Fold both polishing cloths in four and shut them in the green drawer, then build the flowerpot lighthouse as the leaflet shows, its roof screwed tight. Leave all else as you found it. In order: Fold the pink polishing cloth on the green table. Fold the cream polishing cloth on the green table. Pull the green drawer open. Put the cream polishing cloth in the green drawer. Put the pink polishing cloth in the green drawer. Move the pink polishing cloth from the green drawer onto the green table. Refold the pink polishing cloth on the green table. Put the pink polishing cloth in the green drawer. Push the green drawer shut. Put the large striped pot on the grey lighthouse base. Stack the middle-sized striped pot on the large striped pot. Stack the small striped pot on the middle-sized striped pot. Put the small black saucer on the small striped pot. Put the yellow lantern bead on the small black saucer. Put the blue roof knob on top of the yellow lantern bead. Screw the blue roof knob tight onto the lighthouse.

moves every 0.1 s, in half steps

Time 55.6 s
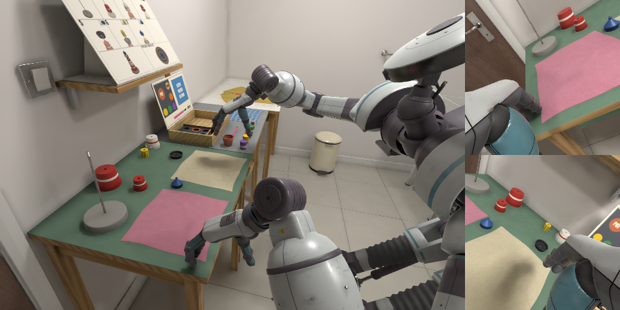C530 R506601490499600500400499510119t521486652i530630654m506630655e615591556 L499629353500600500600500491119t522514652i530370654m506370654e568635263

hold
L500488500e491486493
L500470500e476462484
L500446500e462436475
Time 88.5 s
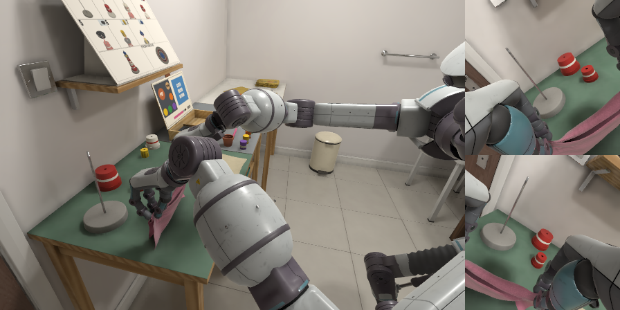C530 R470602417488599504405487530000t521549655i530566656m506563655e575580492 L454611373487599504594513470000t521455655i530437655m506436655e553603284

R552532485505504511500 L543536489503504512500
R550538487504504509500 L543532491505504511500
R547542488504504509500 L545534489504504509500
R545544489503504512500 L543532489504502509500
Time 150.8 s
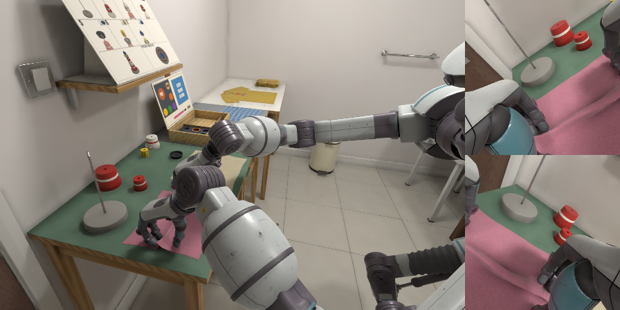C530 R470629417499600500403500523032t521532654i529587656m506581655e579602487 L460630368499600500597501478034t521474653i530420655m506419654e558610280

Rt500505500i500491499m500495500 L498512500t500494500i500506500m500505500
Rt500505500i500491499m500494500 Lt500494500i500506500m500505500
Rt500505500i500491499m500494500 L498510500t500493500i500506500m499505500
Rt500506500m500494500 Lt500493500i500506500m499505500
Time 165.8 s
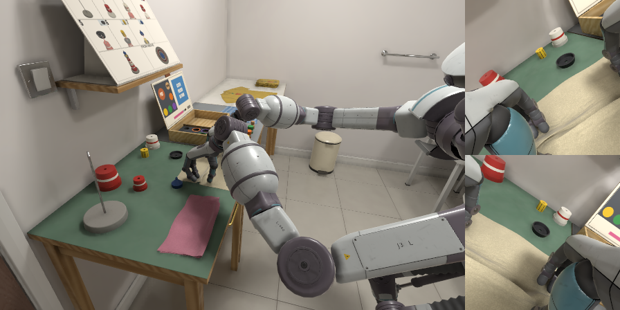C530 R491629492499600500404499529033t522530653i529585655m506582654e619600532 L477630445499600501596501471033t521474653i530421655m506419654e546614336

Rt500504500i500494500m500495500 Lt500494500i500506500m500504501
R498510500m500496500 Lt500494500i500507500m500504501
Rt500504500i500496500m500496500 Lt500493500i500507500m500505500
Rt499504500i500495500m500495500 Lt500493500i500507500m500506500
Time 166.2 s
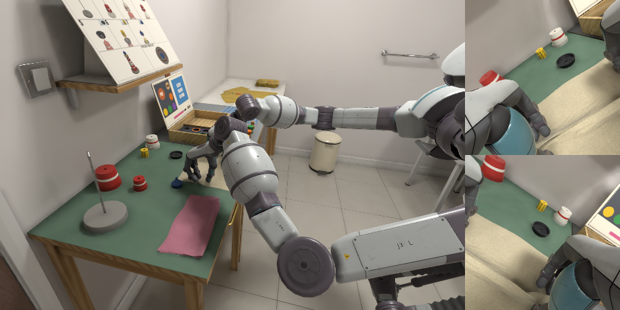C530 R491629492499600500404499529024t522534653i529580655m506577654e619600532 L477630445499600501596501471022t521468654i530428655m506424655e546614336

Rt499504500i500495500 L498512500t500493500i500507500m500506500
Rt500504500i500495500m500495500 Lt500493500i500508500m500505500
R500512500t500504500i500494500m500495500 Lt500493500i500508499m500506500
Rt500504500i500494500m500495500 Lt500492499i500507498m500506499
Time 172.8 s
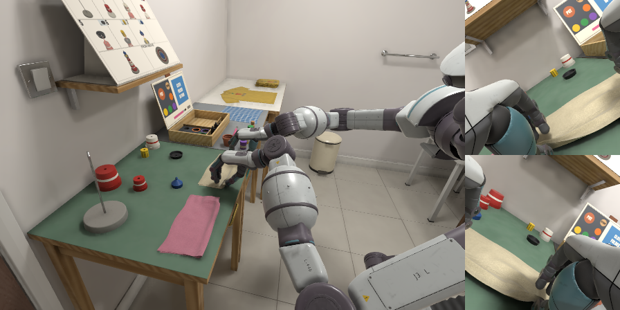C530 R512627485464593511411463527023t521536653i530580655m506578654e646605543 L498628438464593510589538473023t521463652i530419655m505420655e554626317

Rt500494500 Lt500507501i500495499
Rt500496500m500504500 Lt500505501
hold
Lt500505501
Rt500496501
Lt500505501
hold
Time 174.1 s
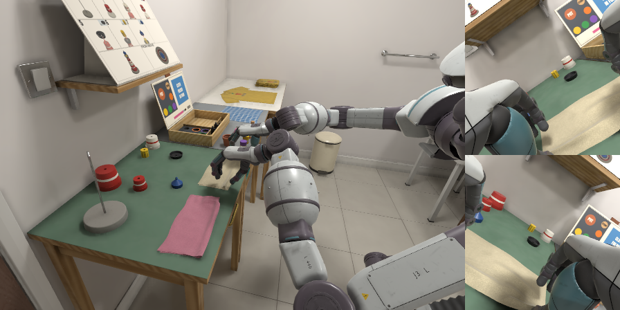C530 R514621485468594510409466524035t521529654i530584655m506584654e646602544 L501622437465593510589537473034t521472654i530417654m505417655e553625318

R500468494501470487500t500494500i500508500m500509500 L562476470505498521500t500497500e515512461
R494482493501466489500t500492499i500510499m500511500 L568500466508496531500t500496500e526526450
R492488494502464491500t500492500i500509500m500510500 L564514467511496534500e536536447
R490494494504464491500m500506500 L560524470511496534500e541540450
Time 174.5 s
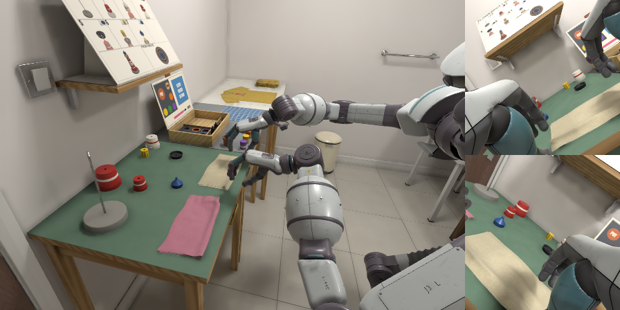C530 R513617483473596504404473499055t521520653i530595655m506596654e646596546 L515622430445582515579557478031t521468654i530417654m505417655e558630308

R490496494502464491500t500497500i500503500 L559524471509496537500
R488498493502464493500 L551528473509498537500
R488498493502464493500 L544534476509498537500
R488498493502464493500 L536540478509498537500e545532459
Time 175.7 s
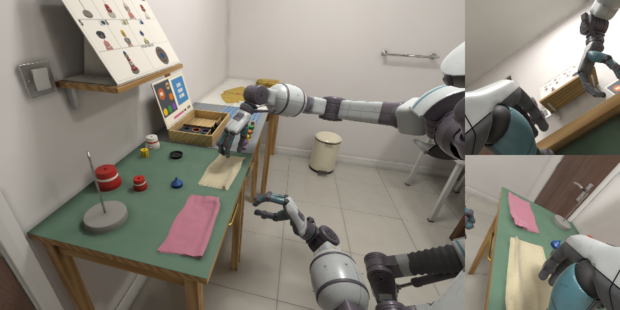C530 R506617478489599498433491427058t521519653i530597654m506597654e630591542 L531645418404511524510599498030t521467654i530417654m505417655e581647290

R486502493504466491500 L490558494509500537500e505516526
R488500493504466491500 L477558498509500537500e499516535
R487498491504464493500 L466554503508500533500e493516545
R487500491502464493500 L456538507505500521500e490508542
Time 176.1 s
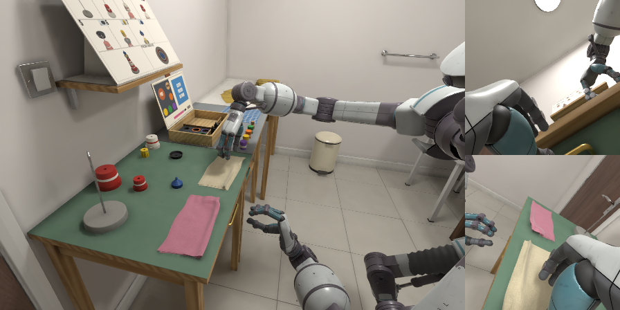C530 R504617476495600498454496411058t521519653i530597654m506597654e620591536 L526656418404484525484599504030t521467654i530417654m505417655e581651298

R487500491504466493500 L455518509e489500530
R492500494504474493500 L470504505500498500500e491498513
R495498495503482495500
R497498497501490498500 L500500500
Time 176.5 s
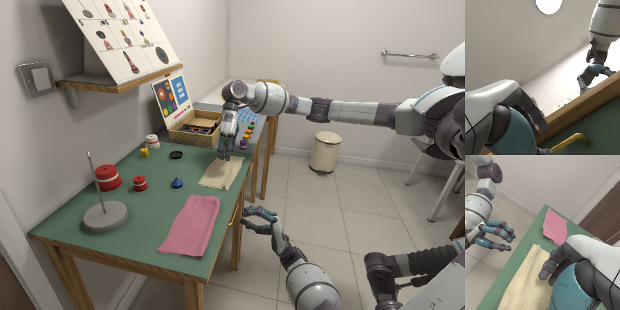C530 R502617474499600500471500404058t521519653i530597654m506597654e611589531 L521657419405482524483598505030t521467654i530417654m505417655e579651302

hold
hold
hold
R488514478500502500500e490500492 L484498504t500498499m500501500
R479526460 L467498508t500494499i500502500m500502500
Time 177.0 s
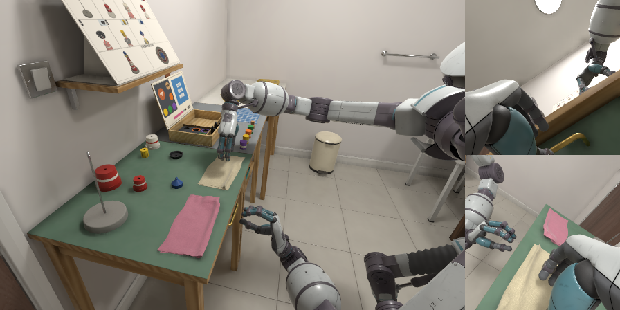C530 R502618473499600500471500404058t521518653i530597654m506597654e610589529 L520657419404482524483598505030t521467654i530417654m505417655e579651302

R479534458500502498500 L455498511t500498500i500501500
R484538471 L455498511t500499500
R492538484 L461494510t500502500i500501500
R499534494 L469496510t500501500
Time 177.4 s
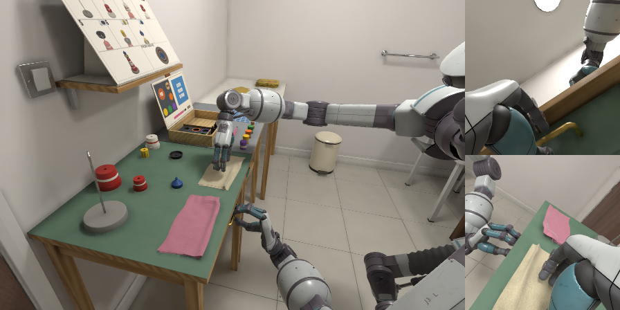C530 R498626466501600500470500405058t521518653i530597654m506597654e606593525 L511656422404482524483598505026t521465653i530418654m505418655e576650306

R502518500 L483498504
R500506500 L494500501
hold
Lt500498500i500501500m500502500
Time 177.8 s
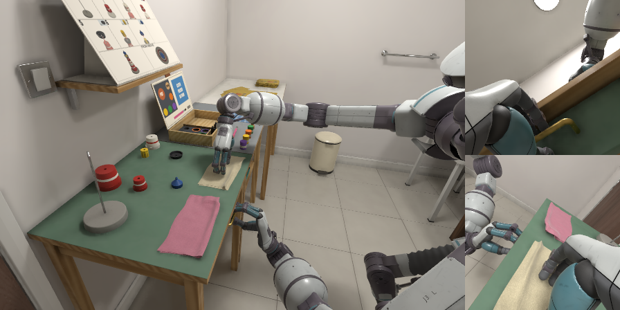C530 R498628466500600500470500405058t521518653i530597654m506597654e606594525 L508656422404482524483598505026t521465653i530419654m505418655e576649307

Lt500495500i500505500m500505500
Lm500505500
Lt500495500i500505500m500505500
Lt500496500i500505500m500506500
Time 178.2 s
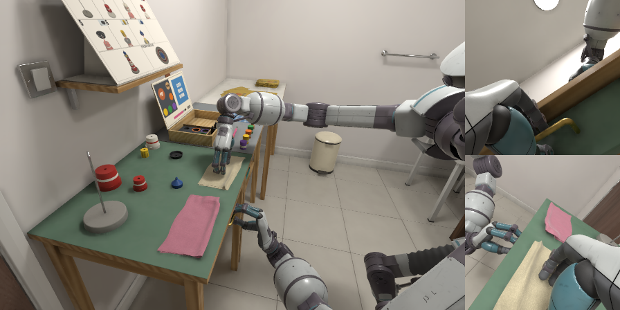C530 R498628466500600500470500405058t521518653i530597654m506597654e606594525 L508656422404483524483598505016t521461653i530424655m506424655e576649307

Lt500496500i500505500m500505500
Lt500496500i500505500m500506500
Lt500496500i500505500m500506500
Lt500495500i500505500m500506500
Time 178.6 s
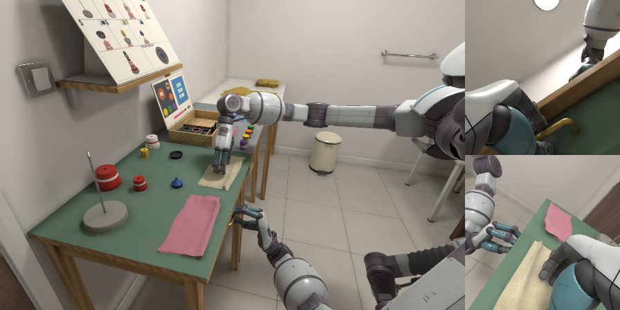C530 R498628466500600500470500405058t521518653i530597654m506597654e606594525 L508656422404483524483598505005t522456653i530429655m505430655e576649307

Lt500495500i500505500m500505500
Lt500495500i500505500
Li500502500
Lt500493498i500505498m500503499
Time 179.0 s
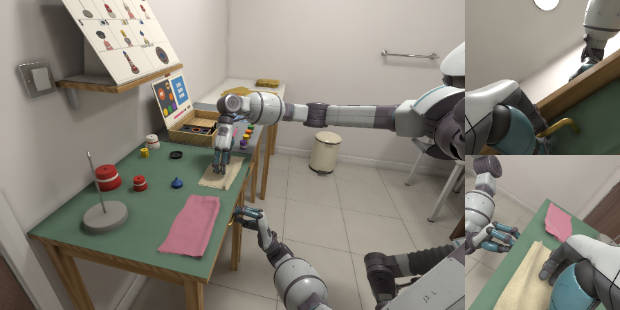C530 R498628466500600500470500405058t521518653i530597654m506597654e606594525 L508656422404483524483598505000t522452654i530433655m505435655e576649307

Lt501484494i499512495m501506497
Lt503475489i499517492m501509495
Lt503476489i499517492m501507496
R502502500 Lt503476490i499518493m500507497
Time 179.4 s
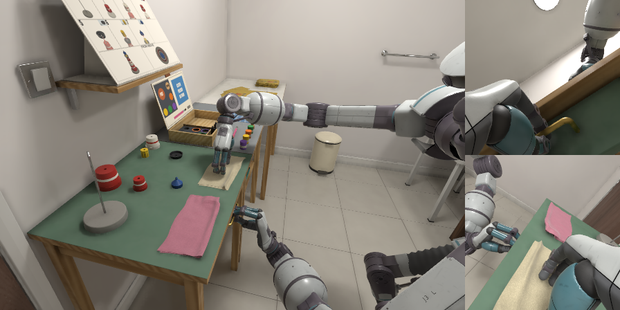C530 R498628466500600500470500405058t521518653i530597654m506597654e606594525 L508656423404483524483598505000t522448652i530436654m506439653e576649307

R502506500 Li499517493
R500508500
R500510500
Lm501505497
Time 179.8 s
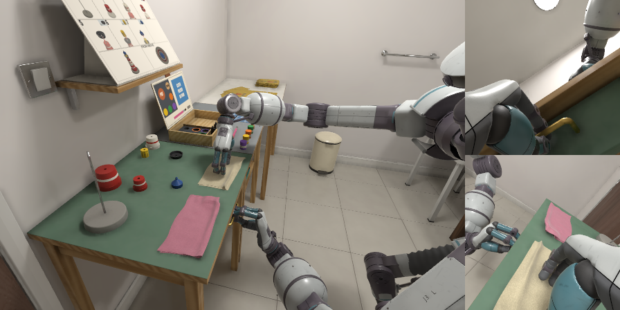C530 R498629466500600499470499405058t521518653i530596654m506597654e607594525 L508656423404483524483598505000t521449652i530436654m506440653e576649307

Lt504475489
R500510502502500500500i500501501
hold
Rt501501500
R500510500i500502500
Rt500503500i500498500m500499500
Rt500505500i500494500m500495500
Ri500495500
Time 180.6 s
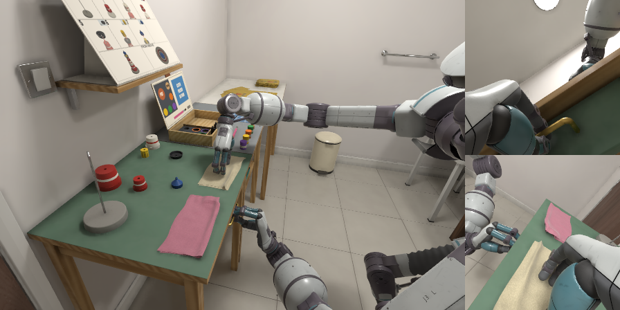C530 R498629466500600499470499405056t521520653i530596655m506596654e607594525 L508656422404483524483598505000t522449652i530436654m506440653e576649307

Rt500505500i500495500m500495500
Rt500504500i500494500m500495500
Rt500504500m500495500
Rt500504500i500494500m500495500
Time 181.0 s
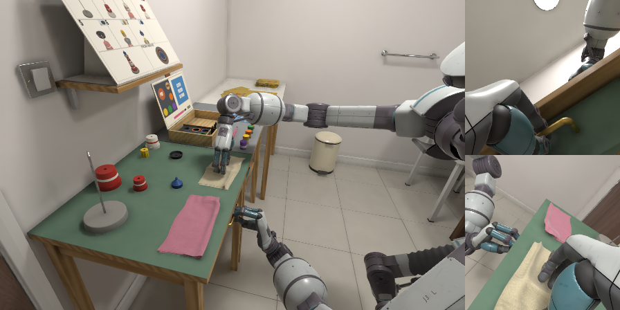C530 R498629466500600499470499405046t521524653i530592655m506590654e607594525 L508656423404483524483598505000t522449652i530436654m506440653e576649307

Rt500504500i500494500m500495500
Rt500505500i500494500m500495500
Rt500505500i500493500m500495500
R502510501t500505500i500493500m500495500 Lt504476490i499518492m501504498
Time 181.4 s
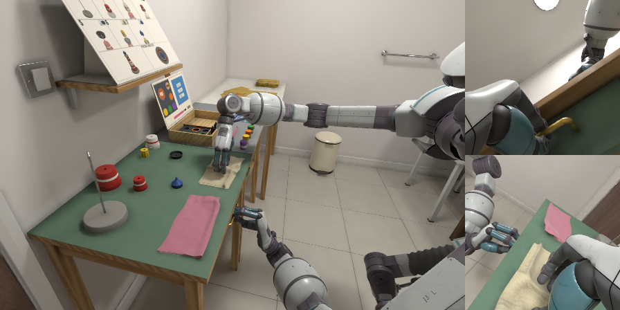C530 R498629466500600499470499405036t522529654i530587655m506584654e607594525 L508656423404483524483598505000t522449652i530436654m506440653e576649307

Rt500505500i500493500m500495500
Rt500505500i500493499m500495500
R501510504t500505500i500492499m500495500
Rt500505500i500493500m500495500
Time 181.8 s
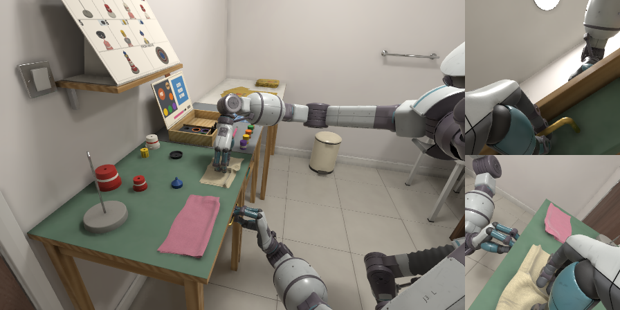C530 R498629466500600499470499405025t522534654i530580655m506578654e607594525 L508656422404483524483598505000t522449652i531436654m506440653e576649307

Rt500506500i500495500m500495500
Rt500506500i500495500m500495500
Rt500506500i500493500m500495500
Rt500506500m500495500
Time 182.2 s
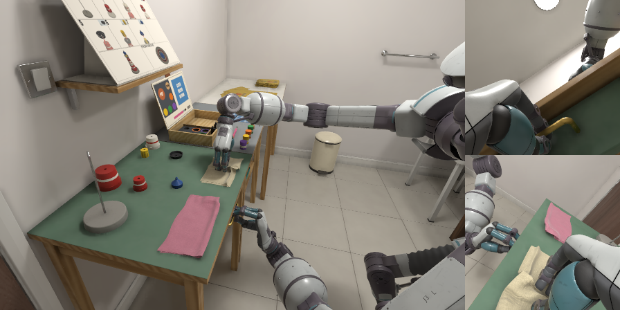C530 R498629466500600499470499405013t522539654i529574655m506572655e607594525 L508656422404483524483598505000t522449652i531436654m506440653e576649307

Rt500507500i500493500m500495500
Rt499507499i500492499m500495500
Rt499507499i500494499m500494499
Rt499504499i500499499m500494499
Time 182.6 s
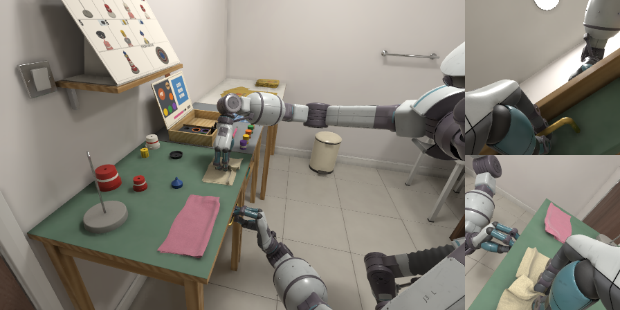C530 R498628466500600500470499405004t522543654i529567655m506568655e607594525 L508656422404483524483598505000t522449652i531436654m506440653e576649307

Rt500507498i500496499m500498499
Rt501511497i500493498m500498499
Rt501514495i500490497m500498498
Rt501514495
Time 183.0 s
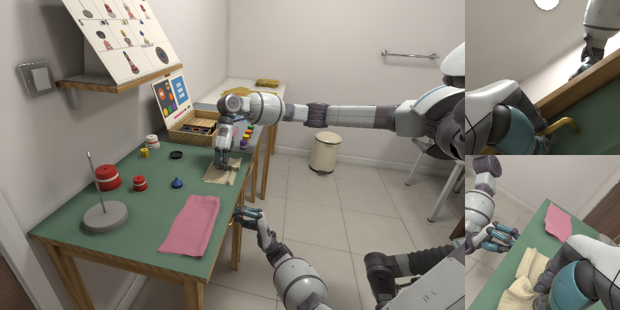C530 R498629466500600500470500405000t521546654i530566655m505565654e607594525 L508656422404483524483598505000t522449652i531436654m506440653e576649307

R502508501t501514496i500491497
hold
Lt504476490i498519491m500504498
Rm501497499
hold
Ri499491497
hold
R500506502 L510500499
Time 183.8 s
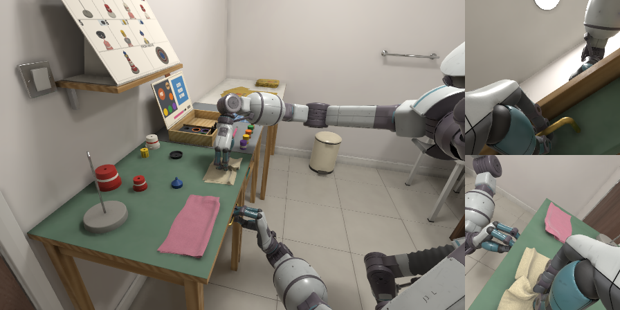C530 R498629466500600500470500405000t521546654i530566655m506565654e607594525 L508656422404483524483598505000t523449652i533437654m506440653e576649307

R500490500t501514495i499491496 L531500494
R501470498 L561500487e514502476
R505450495m500496499 L588500482e520506466
R509438494496498501500 L602502478e528512464
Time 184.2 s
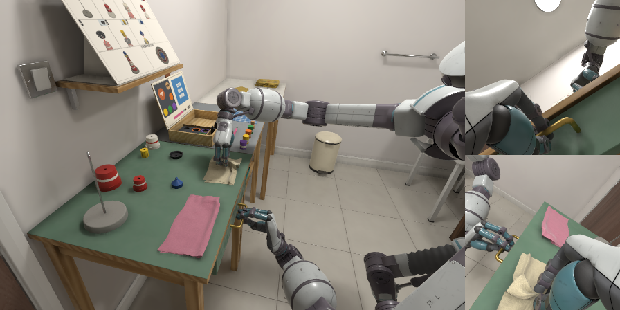C530 R498621465500600500470500405000t521546653i529566655m506565654e606592526 L519656419404483523484599505000t523449653i533437654m506440653e578650303

R516434492488496503500 L606502477e532514463
R522430490481496505500 L604502478e535512466
R528430489475494506500 L604502478e535514468
R530434486473494507500 L604502478t504475490i495519491m500503499e536514470
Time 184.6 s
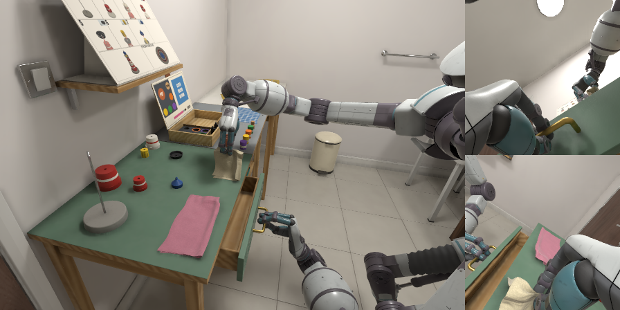C530 R503607462496599485474484405000t521546653i529566655m506565654e609590528 L538656414404483523484599505000t523449653i533437654m506440653e584652296

R526452489479496505500 L604502478e534516473
R517466494484496504500 L604504478e535514475
R509484496 L606504477i493520490e537516476
L602504480e538514478
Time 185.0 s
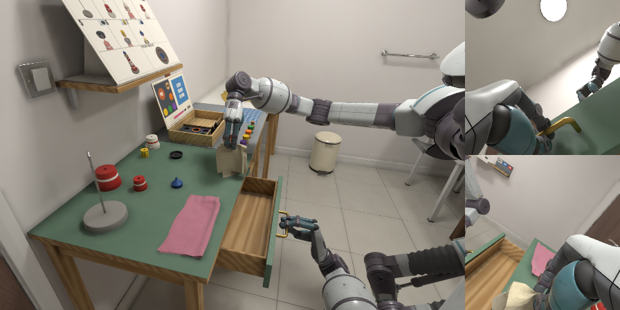C530 R506601461494597476477475406000t521546653i529566655m506565654e612592530 L557656410404483523484599505000t523448653i533436654m506440654e591655291

L591504483
L571502486e539516482
L545502491e531514486
hold
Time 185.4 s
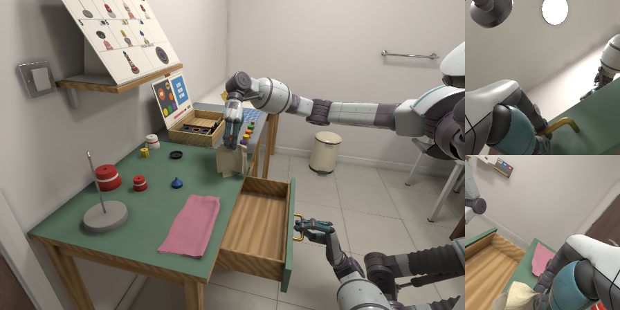C530 R506601461494597476477475406000t521546653i529566655m506565654e612592530 L568656407404483524483599505000t522448653i531436654m506440654e598658288

hold
hold
hold
hold
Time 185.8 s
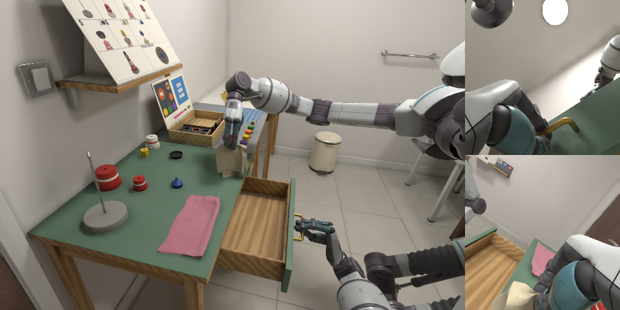C530 R506601461494597476477475406000t521546653i529566655m506565654e612592530 L568656407404482524483598505000t522448653i531436654m506440654e598658287

Lt507476490m501504498
hold
hold
hold
hold
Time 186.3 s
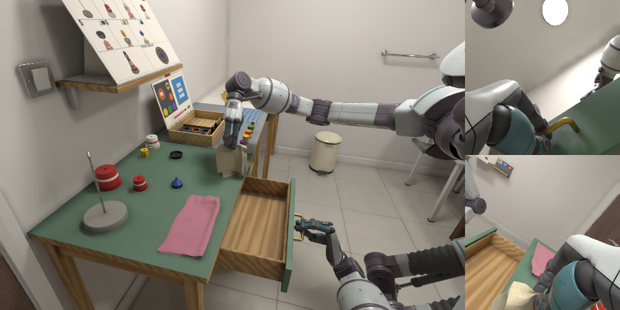C530 R506601461494597476477475406000t521546653i529566655m506565654e612592530 L568656407404482524483598505000t522448653i531436654m507440654e598658287

hold
hold
hold
hold
R517498477498500500500
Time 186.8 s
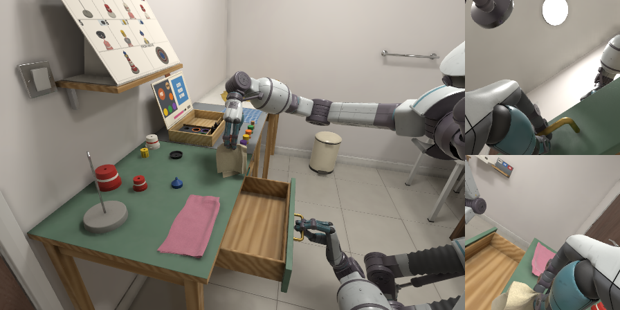C530 R506601461494597476477475406000t521546653i529566655m506565654e612592530 L568656407404482524483598505000t522448653i531436654m507440654e598658287

R534498454
R547500434
R556498422e519510510
R563500414498500500500e519508510
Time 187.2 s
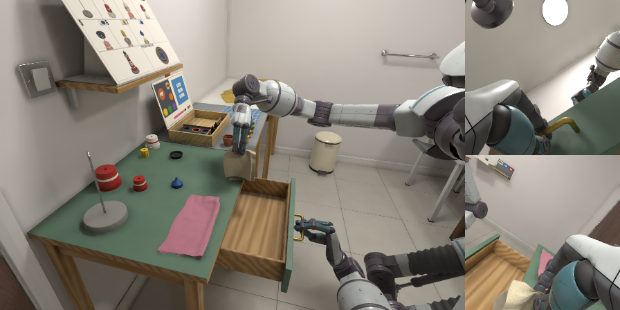C530 R515601447494597475476475406000t521546653i529566655m506565654e615594531 L568656407404482524483598505000t522448653i531436654m507440654e598658287

R563502414
R558512413496500499500
R550524413494500500500
R536544416492500502500
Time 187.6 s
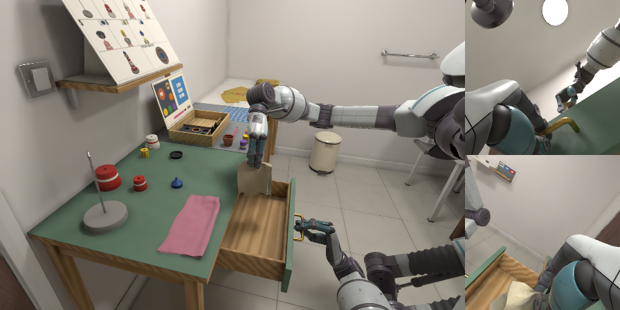C530 R527603429494596473476473407000t521546653i529566655m506565654e617598531 L568656407404482524483598505000t522448653i531436654m507440654e598658288

R525560421492500502500e500540485
R517572430492500502500e502544483
R512576441492500502500e505548480
R510574465e513544486
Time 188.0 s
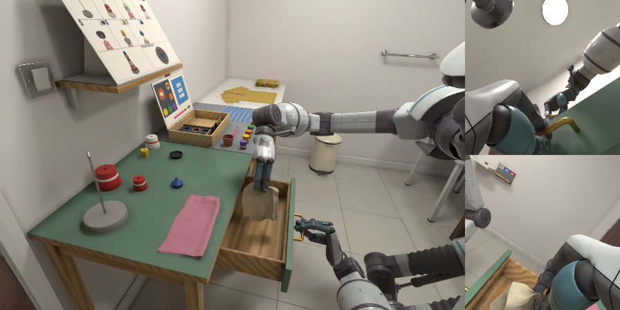C530 R530618413492595469477468408000t521546653i529566655m506565654e617607528 L568656407404482523483598505000t522448653i531436654m507440654e598658287

R510572489496500501500e521538495
R507568513e530530505
R509564527
R511554534
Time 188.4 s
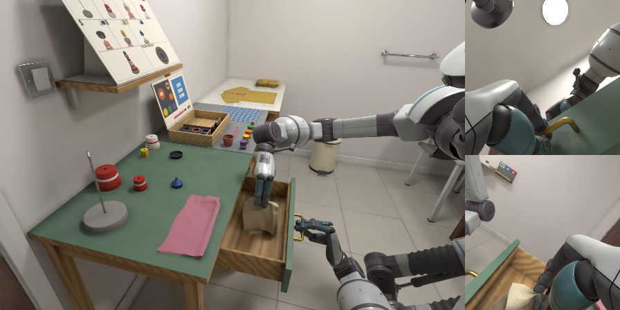C530 R532633414492594467477466409000t521546653i529566655m506565654e623614528 L568656407404482524483598505000t522448653i531436654m507440654e598658287

R512550538502500500500 Lt508476490i498522489
R511544543
R511542545504498499500
R513542544
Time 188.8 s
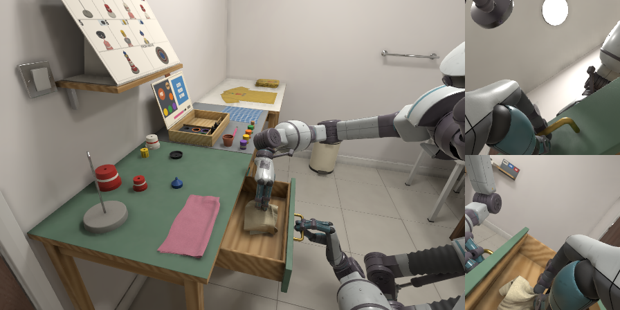C530 R534643423492595468477468408000t521546653i529566655m506565654e631617531 L568656407404482524483598505000t522448653i530436654m507440654e598658287

R512538540504500499500
R512536540506500499500
R510530539506500499500e522492515
R509526535506500499500e520490513
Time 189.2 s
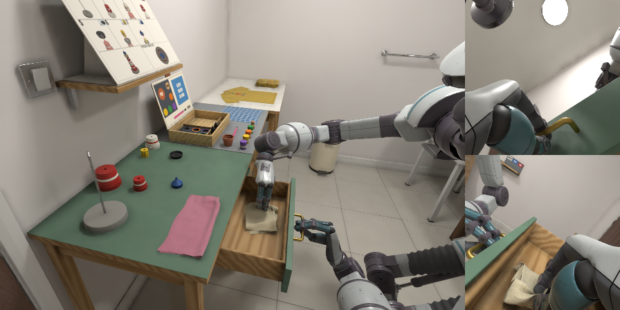C530 R536651432493596471477471407000t521546653i529566655m506565654e636617534 L568656407404482524483598505000t522448653i530436654m507440654e598658287

R507522529t501514496m500497498e517494510
R506514517t501507497i500497498m500503499
R503504505502500500500t500494499i500510500m500513500
R500498500t500485500i500517500m500519500
